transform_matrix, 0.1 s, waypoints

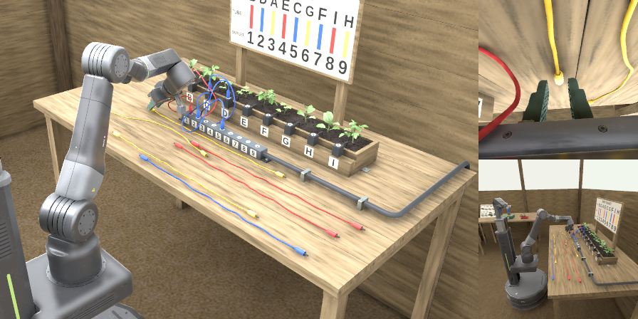R 605 321 29, 0 70 -71, -100 -1 0, 24. Base. Camera -504 -1163 866, 63 59 -50, 70 -71 4
matrix: 0.004 -1.000 -0.003 0.605 -0.710 -0.005 0.704 0.321 -0.704 -0.001 -0.710 0.029; gripper: 0.024
base: 0.000 0.000 0.000

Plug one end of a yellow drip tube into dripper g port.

matrix: 0.012 -1.000 -0.008 0.605 -0.708 -0.014 0.706 0.328 -0.706 -0.003 -0.708 0.017
